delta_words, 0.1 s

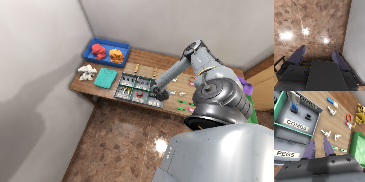R 250 815 365, 39 81 43, 83 -51 23, 30. L -316 751 -343, 0 100 0, -87 0 49, 94. Base. Camera 930, 0 90 43, 100 0 0

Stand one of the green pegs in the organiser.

R right 42 down 1 near 34 tipnear 15 ccw 10 tipright 9 L right 0
